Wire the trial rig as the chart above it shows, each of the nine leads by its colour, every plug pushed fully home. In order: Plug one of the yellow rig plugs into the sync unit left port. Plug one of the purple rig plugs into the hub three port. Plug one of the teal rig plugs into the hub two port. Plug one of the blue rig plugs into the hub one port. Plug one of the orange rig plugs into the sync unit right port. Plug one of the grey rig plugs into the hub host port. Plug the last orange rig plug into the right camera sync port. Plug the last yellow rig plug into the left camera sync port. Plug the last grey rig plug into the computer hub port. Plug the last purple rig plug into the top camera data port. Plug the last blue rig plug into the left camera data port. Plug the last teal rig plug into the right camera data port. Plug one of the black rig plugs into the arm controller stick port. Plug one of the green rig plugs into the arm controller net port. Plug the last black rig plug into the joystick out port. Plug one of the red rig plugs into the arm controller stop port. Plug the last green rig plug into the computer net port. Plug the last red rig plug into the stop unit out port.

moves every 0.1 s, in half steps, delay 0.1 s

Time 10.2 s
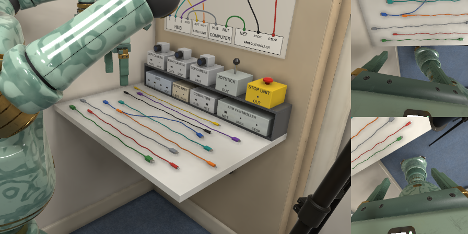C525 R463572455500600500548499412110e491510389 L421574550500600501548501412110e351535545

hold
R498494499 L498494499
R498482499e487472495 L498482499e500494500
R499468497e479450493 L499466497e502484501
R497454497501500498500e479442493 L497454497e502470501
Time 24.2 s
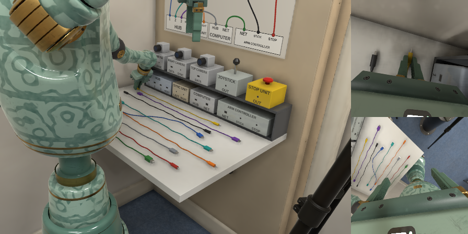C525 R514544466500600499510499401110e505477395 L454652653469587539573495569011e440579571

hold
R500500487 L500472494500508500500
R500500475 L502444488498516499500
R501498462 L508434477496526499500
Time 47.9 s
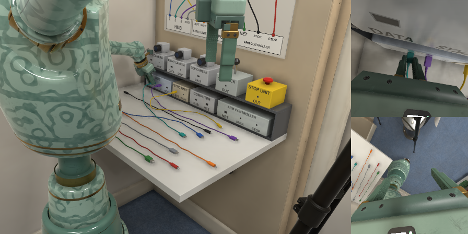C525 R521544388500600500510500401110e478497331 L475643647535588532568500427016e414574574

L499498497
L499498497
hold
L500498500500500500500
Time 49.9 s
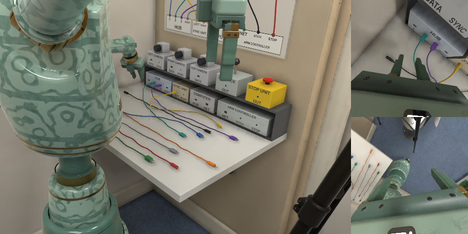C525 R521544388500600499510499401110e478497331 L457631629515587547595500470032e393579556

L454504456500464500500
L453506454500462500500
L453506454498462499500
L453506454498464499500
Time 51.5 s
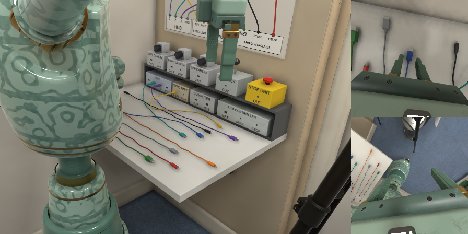C525 R521544388500600499510499401110e478497331 L423649600470587539579500561032e396594520

hold
hold
hold
L499504502500498500500
L499508504500496500500
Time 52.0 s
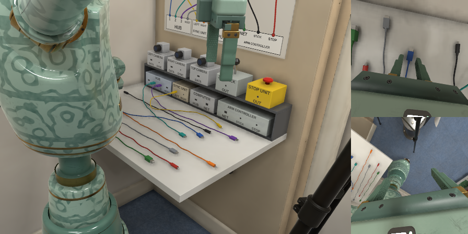C525 R521544388500600499510499401110e478497331 L423649600470587539579500561032e397594520

L499510504500494500500
L497510501
L497510501
L497510501
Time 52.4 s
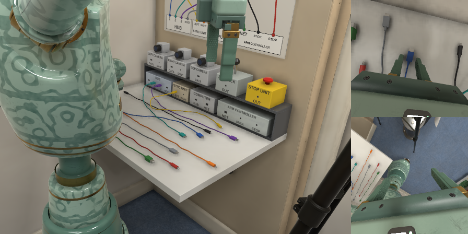C525 R521544388500600499510499401110e478497331 L423651600468587538577500564032e398595521

L499512502
L499512502
L499510502
L500500500
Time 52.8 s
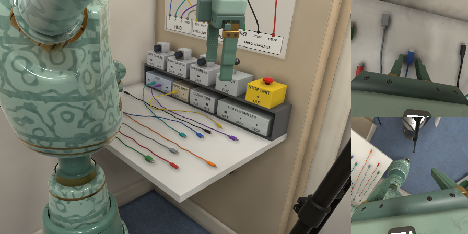C525 R521544388500600500510500401110e478497331 L423653601468587538577500564032e398595521

hold
hold
hold
hold
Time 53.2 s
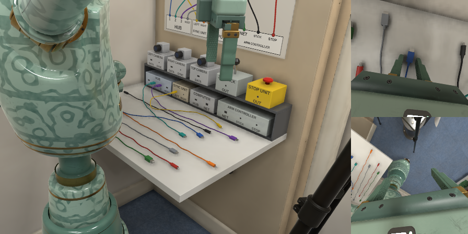C525 R521544388500600499510499401110e478497331 L423653600468587538577500564032e398595521

hold
L499500502500500500468
hold
hold
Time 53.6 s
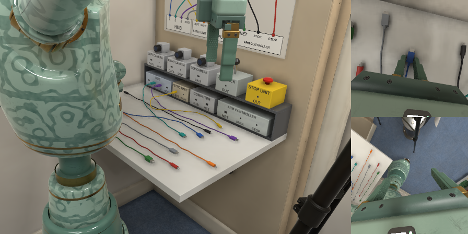C525 R521544388500600499510500401110e478497331 L423653600468587538577500564016e398595521

hold
L500500500
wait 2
L501474503500508500500
L504448506500516500500
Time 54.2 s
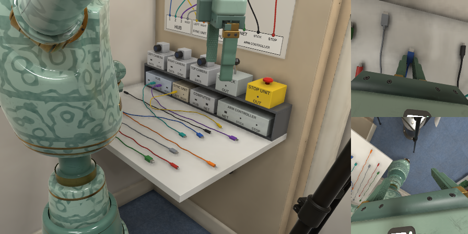C525 R521544388500600499510499401110e478497331 L423651601469587539579500562016e397595521

L511438517500524500500
L519440530502532501500e469480527
L526452539502536501500e468476542
L531466545500536500500
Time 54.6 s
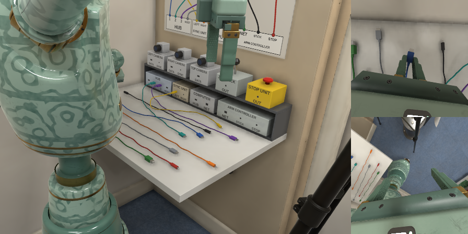C525 R521544388500600499510500401110e478497331 L427638607478586546591500543016e392591526

L535474551500536500500
L538478554502536501500
L541482559503536499500
L542484562503538499500
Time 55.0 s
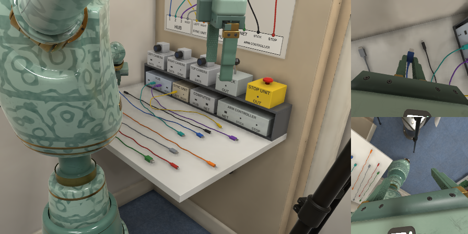C525 R521544388500600500510500401110e478497331 L435633619492586551599500516016e389586539

L543484564504538501500
L545486565504536501500
L544488562503536499500e504466565
L541492557503536499500
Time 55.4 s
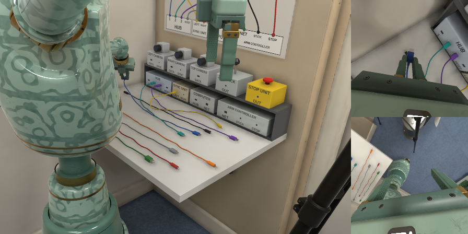C525 R521544388500600500510500401110e478497331 L445631633506585553599501488016e390579553

L537496551500536500500
L533498546500538500500
L528504535500538500500
L524510528500536500500
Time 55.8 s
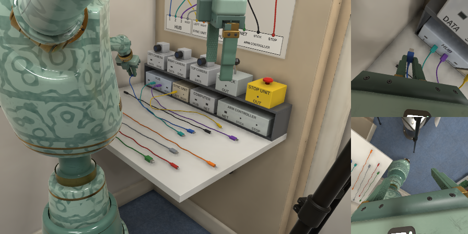C525 R521544388500600499510500401110e478497331 L452631643520585549592501460016e392573564

L521514524498536499500
L522522521496536501500
L524532521496534501500
L526538522497532501500
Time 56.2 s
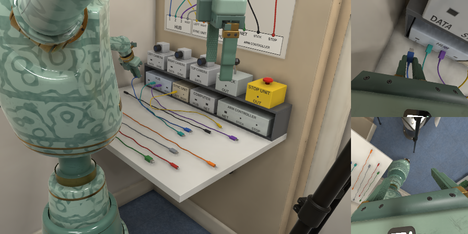C525 R521544388500600500510500401110e478497331 L458636648532586540578500437016e398568571

L522536521497526501500
L519530519499518502500
L514518514
L510506508500502500500
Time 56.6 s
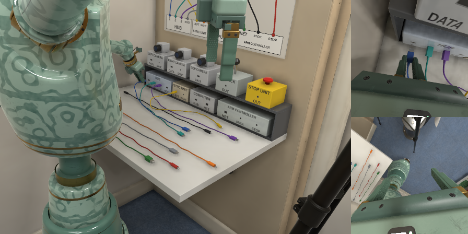C525 R521544388500600499510499401110e478497331 L462643652536587534568500427016e408570575

L503500503
hold
hold
L500500500
L502500501
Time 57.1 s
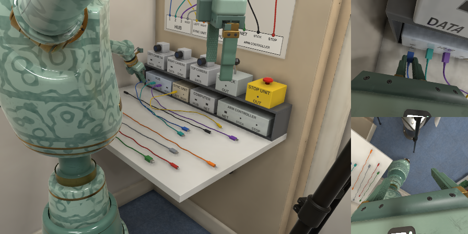C525 R521544388500600499510499401110e478497331 L463643653536587534568500427016e409570575

L504500506
L509498510
L511498510
L509498510
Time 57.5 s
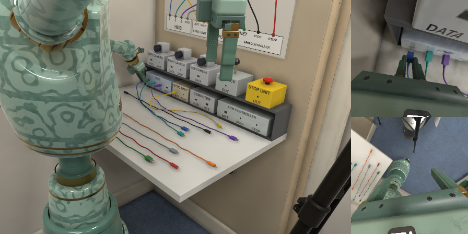C525 R521544388500600499510499401110e478497331 L465643654536587533568500427016e412569577

L509500510
L511500510
L512500513
L516500516
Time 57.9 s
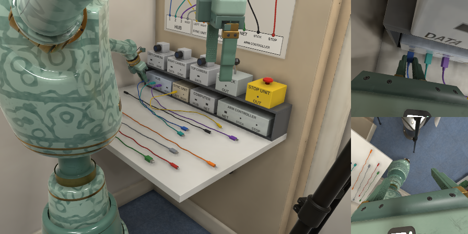C525 R521544388500600500511500401110e478497331 L466642655536587533568500427016e414569577

L517500517
L516500516
L514500515
hold
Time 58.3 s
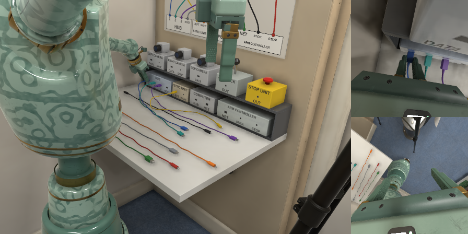C525 R520544387500600500511500401110e478497331 L466642656535588532568500426016e418569578

hold
L506500506
L498500499503498497516
L498500499503500497500
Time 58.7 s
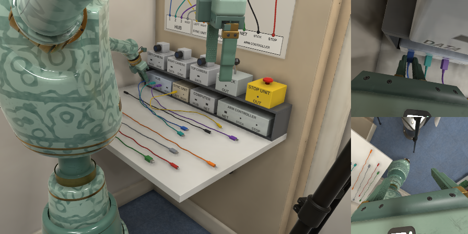C525 R521544388500600499510499401110e478497331 L467642656536588533568500427027e415569578

hold
L499498497
hold
hold
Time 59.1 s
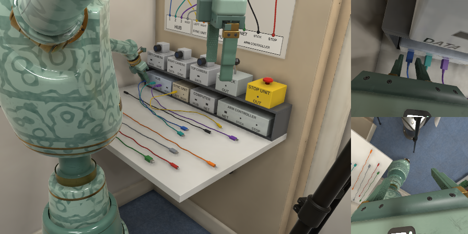C525 R521544388500600499510500401110e478497331 L466643656536587534568500426032e415569577

hold
hold
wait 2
L498498499
hold
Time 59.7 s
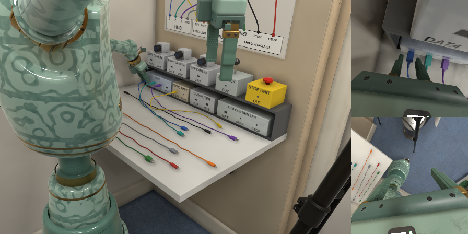C525 R521544388500600499510499401110e478497331 L466643656536587534568500426032e414569577

hold
hold
L491476490500492500500
L484452479500482500500
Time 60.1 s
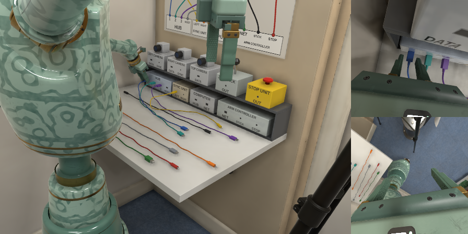C525 R521544388500600499510499401110e478497331 L465640655536587535570500428032e411568577

L477446469500474500500
L476454460501466498500
L479468457498462499500
L483482453498462499497
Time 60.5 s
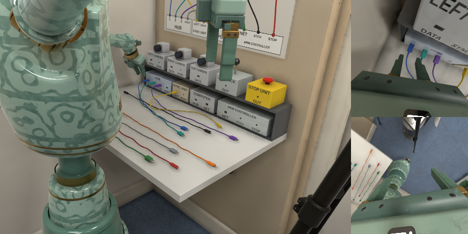C525 R521544388500600499510499401110e478497331 L460631647526587542585500447032e397565573

L484492450498462499497
L485498446497462501500
L486502438497462501500
L486506431497462501500
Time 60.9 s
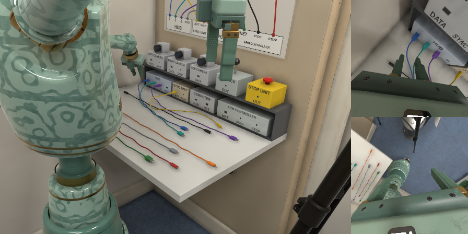C525 R521544388500600499510499401110e478497331 L457630635513587547596500473029e392570566

L486506425497460501500
L484506418497460501500
L485506412497462501500
L486508408497462501500
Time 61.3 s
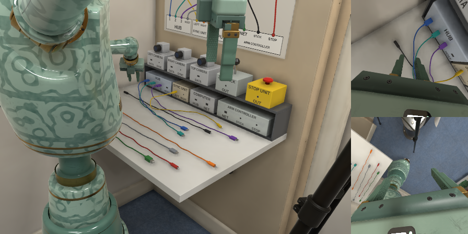C525 R521544388500600499510499401110e478497331 L454631617499588548600500502029e391579555

L485510405500460500500
L483510405500460500500
L483512405499462502500
L484514407499462502500
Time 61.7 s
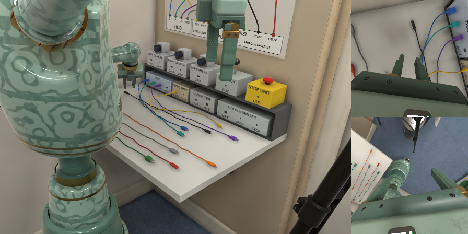C525 R521544388500600499510499401110e478497331 L450633597486588546595500531029e394589538

L483520411502460501500
L480526419502460501500e526526416
L479540433501462503500e521516433
L479550450501464503500e520510450
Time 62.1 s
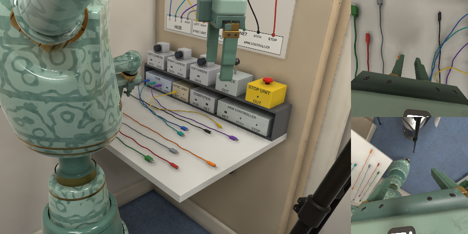C525 R521544388500600499510499401110e478497331 L446639579472587541582499557029e398595520

L483552471501472503500e514508473
L489546490499482502500
L494528498500492500500
L498508499
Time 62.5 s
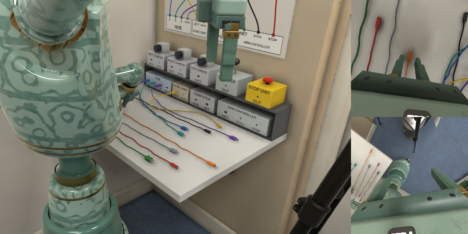C525 R521544388500600499510499401110e478497331 L443648576466587536572500569029e401596517

hold
hold
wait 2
L499500502
L501500503
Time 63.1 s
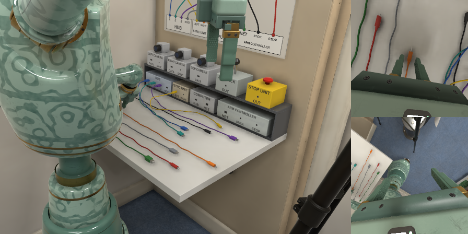C525 R521544388500600499510499401110e478497331 L443648576466587537573499569029e400596517

hold
L500500500
hold
hold
L499510502
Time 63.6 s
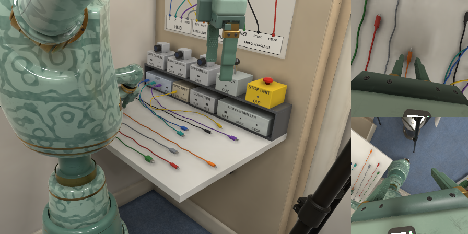C525 R521544388500600499510499401110e478497331 L443648576466587537573499569029e401596517

L497518503
L497516503
L497512503
L497510501
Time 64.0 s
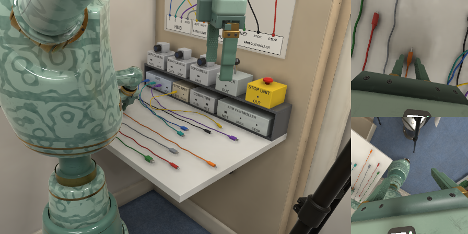C525 R521544388500600499510499401110e478497331 L443652576466587537573500569029e400596518

L499506502
L500502500
hold
L500502500500500500471
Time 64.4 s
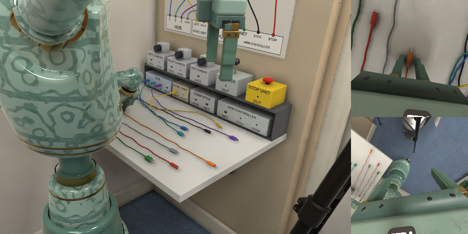C525 R521544388500600499510500401110e478497331 L443653577466586537573500569029e400596518

hold
hold
hold
hold
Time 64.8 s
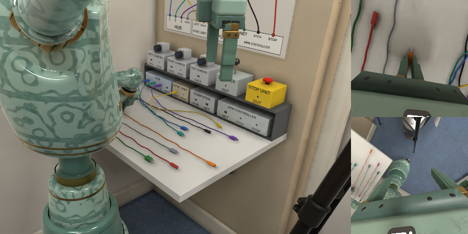C525 R521544388500600499510500401110e478497331 L443653576466586537573500569011e400596518

hold
L504476501498506499500
L509448503498516499500e489494500
L522432504498524499500e491494507
L536428506496530499500e504502512
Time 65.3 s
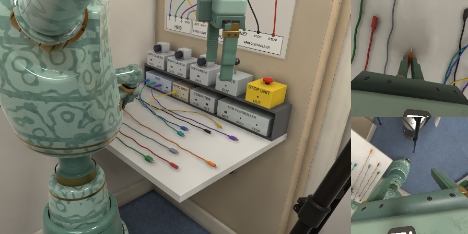C525 R521544388500600499510499401110e478497331 L444645577469587538578500563011e399595519

L547436510492534497500e519508519
L555448513492536499500e527510526
L559458514492536499500e531508532
L561466513492536497500e532506535
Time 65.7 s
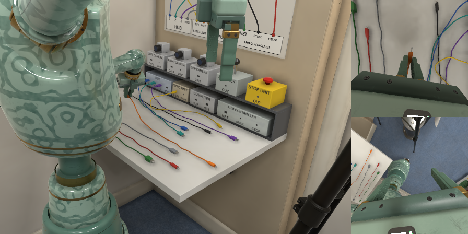C525 R521544388500600499510499401110e478497331 L455632579481589540592502540011e404597524

L560470515491534497500e533506537
L560474515491534497500
L560478517492536497500
L557480518492536497500
